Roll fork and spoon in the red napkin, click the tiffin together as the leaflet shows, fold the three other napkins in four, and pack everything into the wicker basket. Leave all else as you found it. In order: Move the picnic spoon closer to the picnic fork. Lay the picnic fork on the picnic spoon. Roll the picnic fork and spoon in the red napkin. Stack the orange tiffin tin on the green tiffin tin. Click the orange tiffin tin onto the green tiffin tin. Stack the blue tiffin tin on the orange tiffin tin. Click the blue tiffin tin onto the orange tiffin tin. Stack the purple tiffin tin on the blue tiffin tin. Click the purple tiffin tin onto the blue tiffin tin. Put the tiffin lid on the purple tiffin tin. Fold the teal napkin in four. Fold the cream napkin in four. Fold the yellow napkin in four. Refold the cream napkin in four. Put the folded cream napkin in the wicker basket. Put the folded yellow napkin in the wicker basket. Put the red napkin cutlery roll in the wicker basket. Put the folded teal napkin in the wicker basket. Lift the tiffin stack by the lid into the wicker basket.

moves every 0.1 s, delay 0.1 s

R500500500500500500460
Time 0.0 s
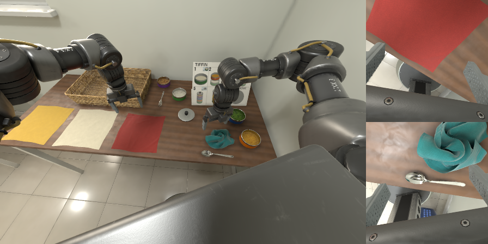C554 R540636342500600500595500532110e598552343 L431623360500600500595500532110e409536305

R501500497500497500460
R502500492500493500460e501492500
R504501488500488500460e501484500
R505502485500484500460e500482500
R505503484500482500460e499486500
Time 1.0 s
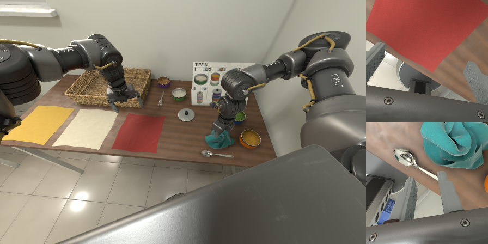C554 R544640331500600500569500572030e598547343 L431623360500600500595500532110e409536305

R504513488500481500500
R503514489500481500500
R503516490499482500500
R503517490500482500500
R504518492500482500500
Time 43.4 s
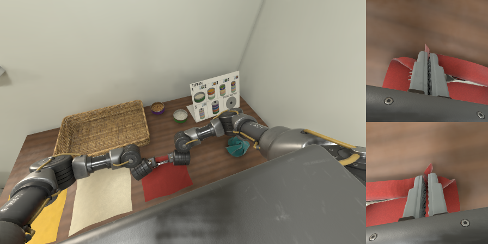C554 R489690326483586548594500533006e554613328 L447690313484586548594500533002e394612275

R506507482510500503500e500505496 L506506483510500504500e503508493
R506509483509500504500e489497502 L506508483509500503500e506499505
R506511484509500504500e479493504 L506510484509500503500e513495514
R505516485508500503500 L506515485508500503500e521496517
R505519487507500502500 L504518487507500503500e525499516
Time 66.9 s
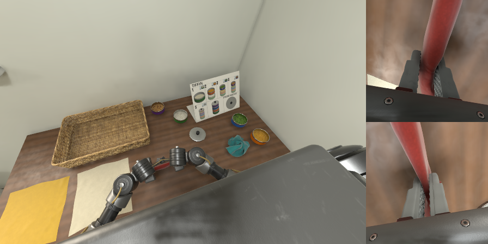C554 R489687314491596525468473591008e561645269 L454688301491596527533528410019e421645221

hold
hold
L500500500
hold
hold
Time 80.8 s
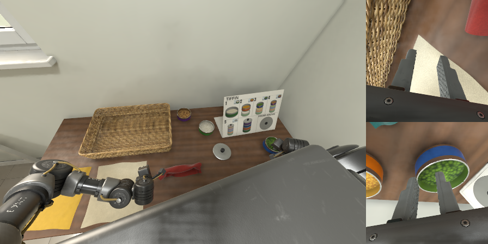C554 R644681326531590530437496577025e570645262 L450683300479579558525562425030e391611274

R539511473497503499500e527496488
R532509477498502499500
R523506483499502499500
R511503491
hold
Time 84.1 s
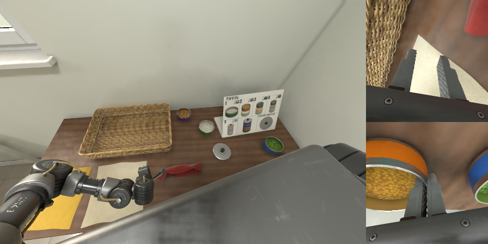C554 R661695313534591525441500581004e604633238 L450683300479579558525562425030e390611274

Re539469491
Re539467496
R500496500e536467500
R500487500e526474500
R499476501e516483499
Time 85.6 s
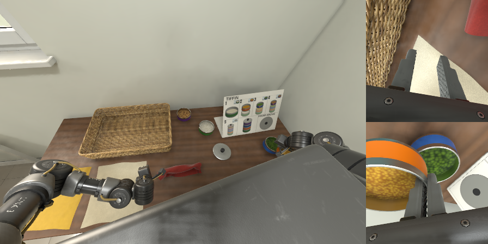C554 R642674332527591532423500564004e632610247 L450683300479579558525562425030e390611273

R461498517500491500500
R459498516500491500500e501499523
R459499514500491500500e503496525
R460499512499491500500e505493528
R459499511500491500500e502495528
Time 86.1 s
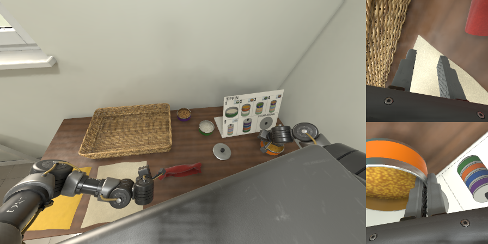C554 R620673342522590537414500550004e632612259 L450683300479579558525562425030e390611274

R457499510500490500500e500495528
R457500507500490500500e500493529
R457499504500491500500e499492531
R457499501500491501500e496494530
R457499500500491500500e492497531
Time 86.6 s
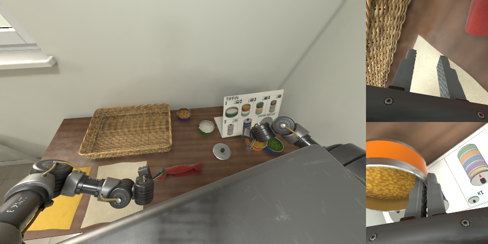C554 R597674346515590540406500535004e632609275 L450683300479579558525562425030e390611274

R457499499499491500500e488500533
R457499499499491500500e484503534
R457500500500491500500e481504533
R457500501500491500500e478504533
R457499502500491500500e475504534
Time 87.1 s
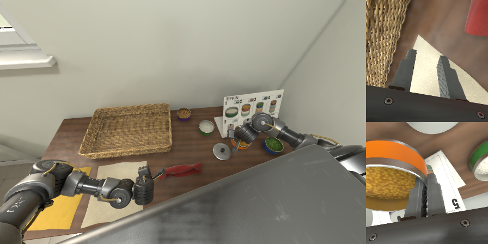C554 R574674346508591542402500519004e625610292 L450683300479579558525562425030e390611273

R457499504500491500500e473501536
R457500506499492500500e472496539
R458500508499493500500e470493539
R459500510500493500500e468494535
R460501512500493500500e469495530
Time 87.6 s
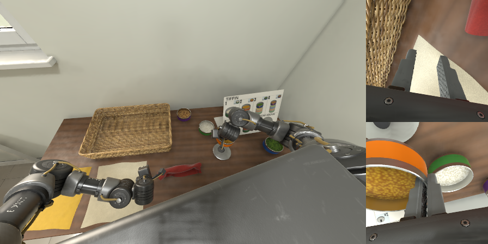C554 R551674349501591542400500503004e610609311 L450683300479579558525562425030e390611274

R462501518500493500500e471492528
R467501524500494500500e476488525
R476502531500495500500e482488519
R483504537500497500500e486492514
R489505540500498500500
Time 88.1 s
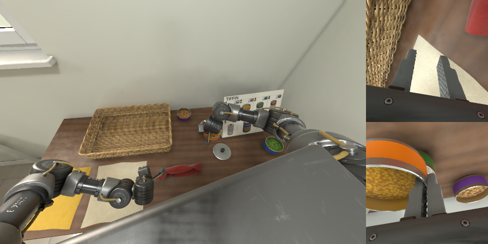C554 R532675363496591542400500491004e595604327 L450683300479579558526562425030e391611274

R494505538
R499504531501499500500
R501502520501499500500
R501501509
hold
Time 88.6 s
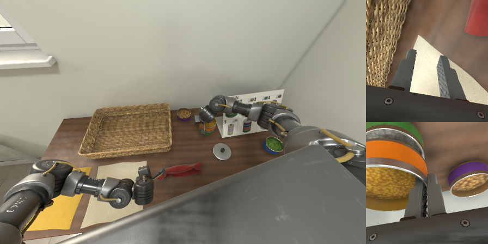C554 R530677379495591542401500489004e592602329 L450683300479579558526562425030e391611273

hold
hold
hold
R500507499
R500513499
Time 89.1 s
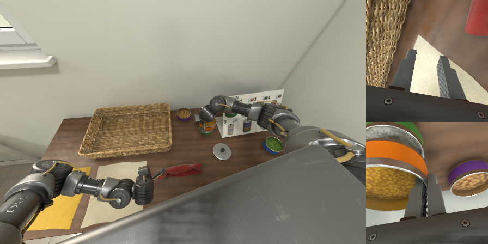C554 R529678379495591542401500489004e592602329 L450683300479579558525562425030e390611273

R500510498
R500502500
hold
hold
R501499499500500499500
R501500499
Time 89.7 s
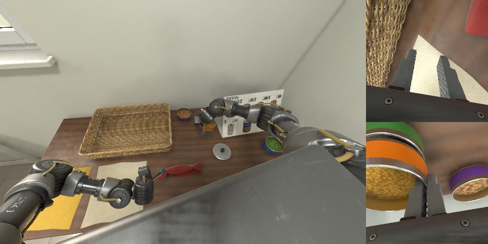C554 R529682379495591542401500489004e592603329 L450683300479579558525562425030e390611274

R500502500
R500503500
R500502499
R500502499
R500502500
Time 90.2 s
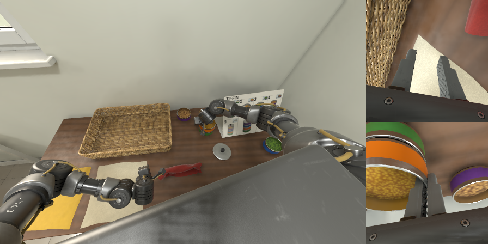C554 R530683379496591542401500489004e591604328 L450683300479579558525562425030e390611273

R500503500
R500503499
R500502499
R500502500
R500502500
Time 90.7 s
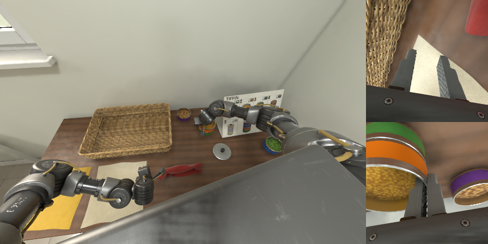C554 R530684379496591542401500489004e591604328 L450683300479579558525562425030e390611273

R500502499
R500503499
hold
R500500500
hold
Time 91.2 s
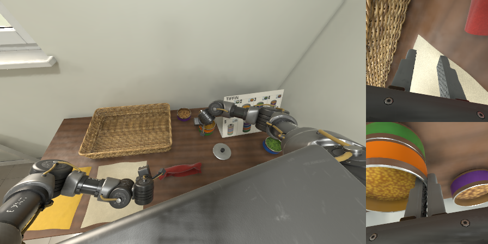C554 R530685379496591542401501489004e591605328 L450683300479579558526562425030e391611274

hold
hold
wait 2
R501495500500500500540
R502491500500500501540
R504488501500500501540
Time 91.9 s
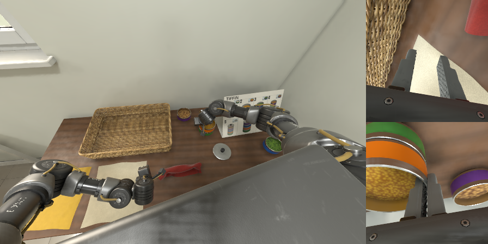C554 R530684379496591542401500489004e591604328 L450683300479579558526562425030e391611273

R507488501500500500540
R512491502501500500540
R515495503501500500540
R517498504500500500540
R517499504500500500533
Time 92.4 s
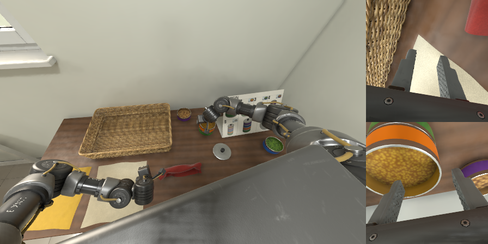C554 R535679380495590542401500489074e596601328 L450683300479579558526562425030e391611274

R518500504
R516500503
R511502502
R505504501
hold
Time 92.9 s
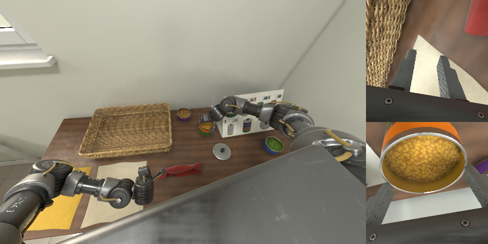C554 R543680382495590542401500489100e602599326 L450683300479579558525562425030e390611274

R500501501
R500501500
hold
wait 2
R500502500
R500505500
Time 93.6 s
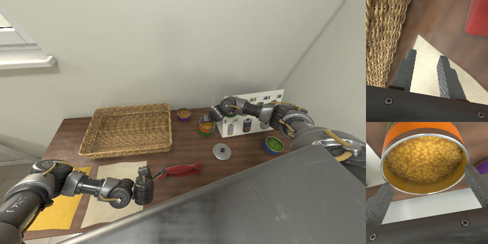C554 R543680382495590543401500489100e602599326 L450683300479579558525562425030e391611274

R500508500
R500511500
R500513500
R500514500
R500515500
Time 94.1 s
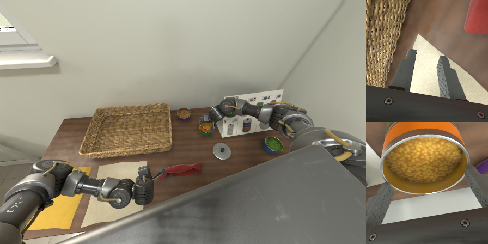C554 R544681384496590544401501489100e602600327 L450683301479579558526562426030e391611275

R500516500
hold
R500516499
R500517499
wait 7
R500518500
R500519500
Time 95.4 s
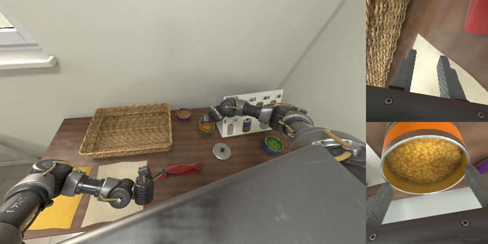C554 R544681384496590544401501489100e602600327 L450683301479579558526562426030e391611275

R500520500
R500521500
hold
R500521500
R500522500
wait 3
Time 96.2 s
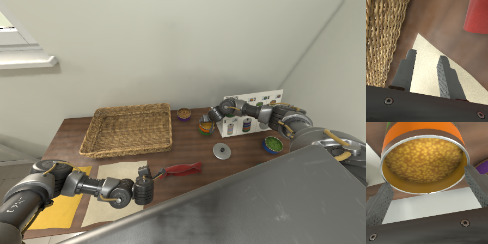C554 R544681384497589545401501490099e602601328 L450683301479578558526562426030e391611276

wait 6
R499510497
R499500495
R499497496
hold
hold
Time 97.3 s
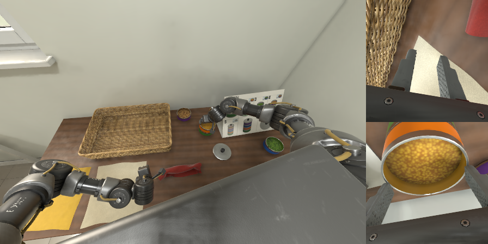C554 R543680380496590542401500489100e602600325 L450683300479579558525561425030e390611273

hold
hold
hold
R501502502
hold
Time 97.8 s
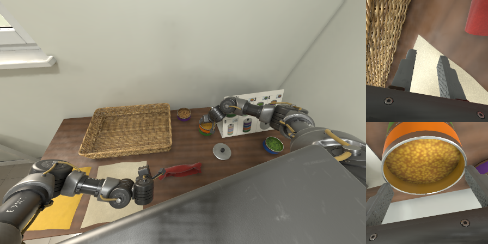C554 R543680381495590542401500489100e602600325 L450683300479579558525562425030e390611273

R500501500
hold
hold
hold
R500488497499500500460
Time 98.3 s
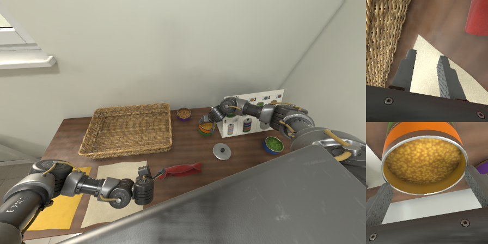C554 R543680381495590542401500489100e602600325 L450683300479579558525562425030e390611274

R501477491499500500460
R510479480500503500460
R520488468500507500460
R528495462500509500460
R530498462500508500469
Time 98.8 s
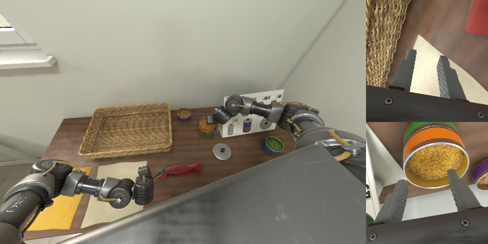C554 R550672369498591542400500497041e611596322 L450683300479579558526562425030e391611274

R533500462499509500500
R535501465499510500500
R540502471500510499500
R544502478500511499500
R547503486499511500500
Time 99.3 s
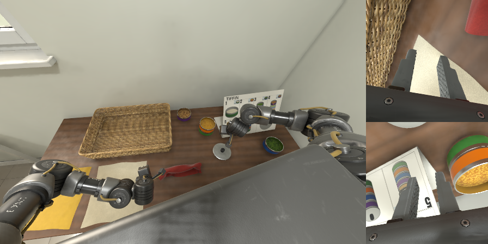C554 R568672353506591542401500513024e623592313 L450683300479579558526562425030e391611274

R549504491499510500500
R550504495500509500500
R550504497500509500500
R549505498500509500500
R549505499500509500500
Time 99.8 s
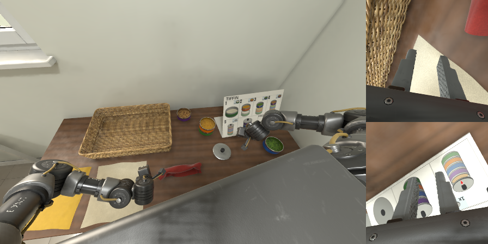C554 R595674349513591539405500532024e637580302 L450683300479579558525562425030e390611274

R550506500500509500500
R549508501500508500500
R549510502500508500500
R548512503500508500500
R546514505500507500500
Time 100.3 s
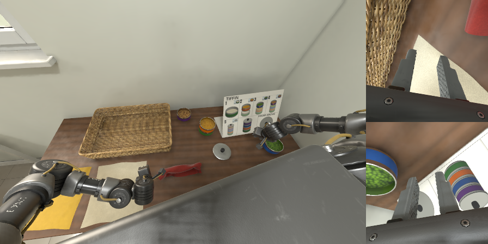C554 R621679349519591537411500546024e644570295 L450683300479579558525562425030e390611274

R545515506500507500500
R536513506501506500500
R525510504501504499500
R512504502500502499500
hold
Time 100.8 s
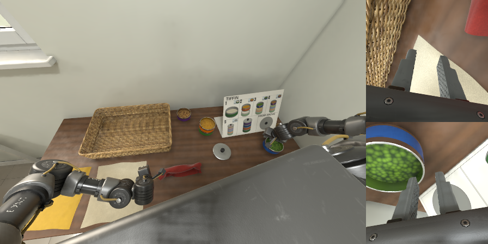C554 R641685352523591535417500555024e644571294 L450683300479579558525562425030e390611274

hold
R499500500
hold
hold
hold
R500499499
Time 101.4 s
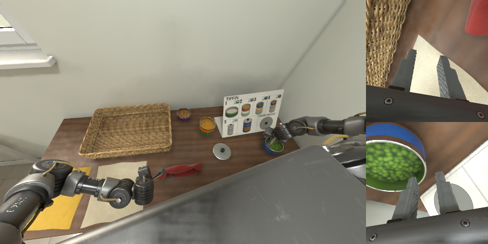C554 R641685352523591535417500555024e644571294 L450683300479579558525562425030e390611274

hold
hold
hold
R499505500
R499511500
R499517499
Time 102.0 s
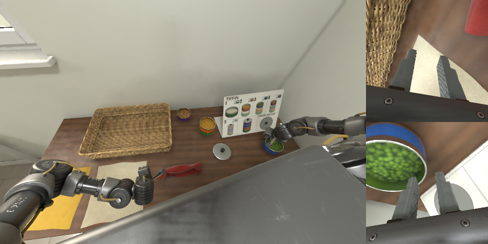C554 R641686352523591535417500555024e644572294 L450683300479579558525562425030e390611274

R499520499
R499517500
R499512500
R499506499
hold
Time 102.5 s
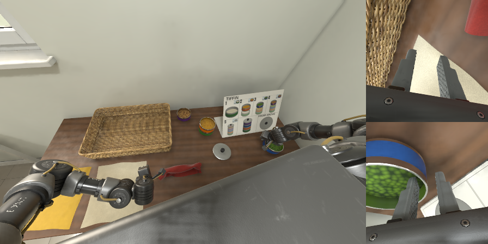C554 R640695352523591535417500555024e641579295 L450683300479579558525562425030e390611274

R500500500
hold
R499500500500500500476
hold
hold
hold
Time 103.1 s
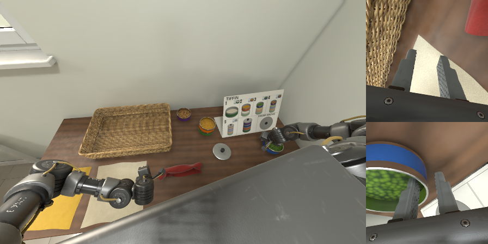C554 R640695352524591535417500555016e641580295 L450683300479579558525562425030e390611274

hold
hold
hold
R501500500500500500500
hold
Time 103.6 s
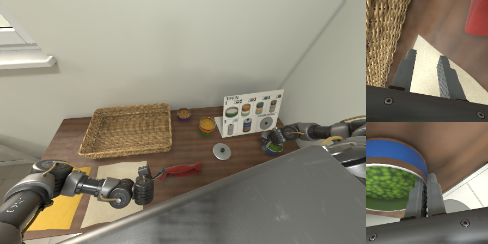C554 R640695352523591535417500555004e641580295 L450683300479579558525562425030e390611274

hold
R500500500
R500498500
R500489500
R500478501
R499468501500499500500
R494462499500498500500
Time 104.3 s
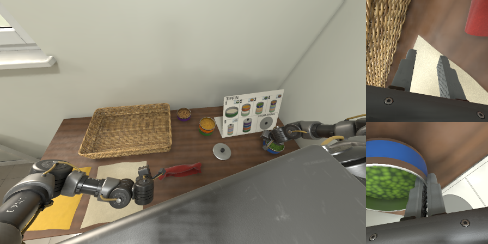C554 R640689352523591535417500555004e643573294 L450683300479579558525562425030e390611273

R483465497500496500500
R472472496500495500500
R465479495500495500500
R463483495500496499500
R462486494500496499500
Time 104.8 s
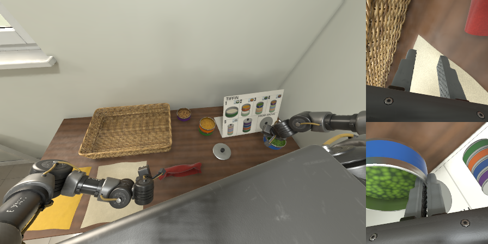C554 R627674350520591537413500549003e645564293 L450683300479579558525562425030e390611274

R460488495499495500500
R459490496499493500500
R459492497500492500500
R459492498500492500500e492513512
R458493498500492500500
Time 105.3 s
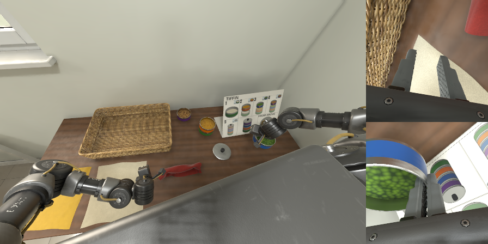C554 R608669348517591538408500540003e644569296 L450683300479579558525562425030e390611274

R458494499500492500500
R458495499500492500500
R459495500500492500500
R458495501500492500500
R458496502500492500500
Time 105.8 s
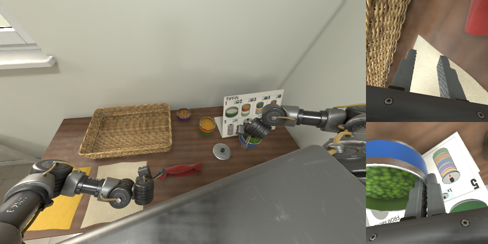C554 R585666348510591541403500525003e636579305 L450683300479579558525562425030e390611274

R458497503500492500500e470518527
R458497504500492499500e468511533
R458497505500492499500e465505535
R458498505500492500500e463502532
R458498505500493500500e462499532
